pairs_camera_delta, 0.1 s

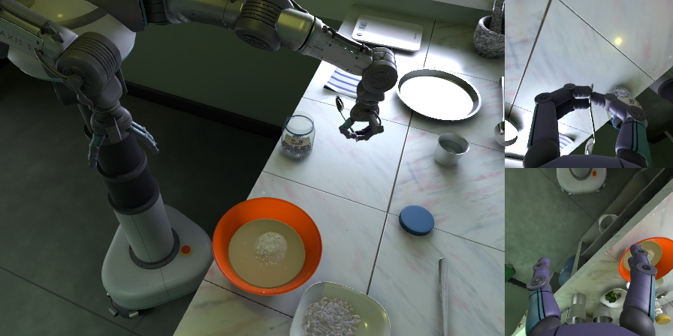R -208 -23 626, 0 64 76, 93 -28 24, 83, tips 0 -50 96, 8 49 97, -8 49 97. L 220 -63 821, -4 65 76, -99 6 -10, 0, tips 0 6 84, 8 -3 84, -8 -3 84. Camera 717, 0 -64 -77

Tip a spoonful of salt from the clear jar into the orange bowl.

R: position x=+0 y=+0 z=+0 | L: position x=+8 y=-9 z=+3 rotation rx=+1.0 ry=+0.9 rz=-2.7 thumb thumb_x=+0 thumb_y=-11 thumb_z=-10 index index_x=+0 index_y=+8 index_z=-4 middle middle_x=+0 middle_y=+7 middle_z=-5
